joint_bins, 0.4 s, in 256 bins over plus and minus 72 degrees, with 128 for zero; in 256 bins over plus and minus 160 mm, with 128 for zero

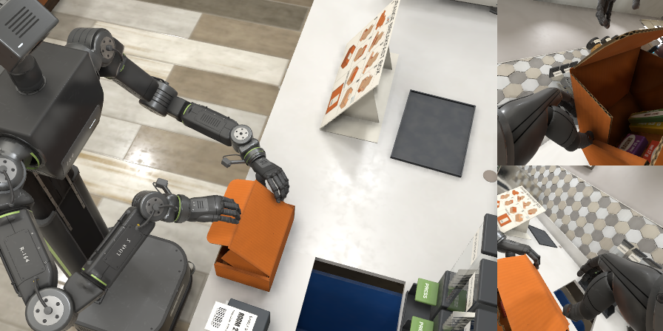R joints 59 46 -69 126 25 -59 58, 513 -53 1156, 33 22 -92, 82 41 39, 51, tips 13 7 104, 18 71 105, 4 71 105, -10 72 102, -23 73 92. L joints 13 21 -17 81 104 -28 -71, 587 122 995, 49 -56 -67, -62 31 -72, 39, tips 14 -18 103, 18 -72 105, 3 -68 105, -11 -62 102, -23 -64 92. Torso joints 890. Base. Camera 815 -641 2323, -20 53 -83, 95 32 -3

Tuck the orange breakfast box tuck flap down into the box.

129 105 119 115 122 114 132 161 128 128 128 128 128 128 128 128 128 128 128 128 128 128 128 128 128 128 128 128 128 128 129 128 128 128 128 128 128 128 128 128 128 128 128 128 128 128 128 128 128 128
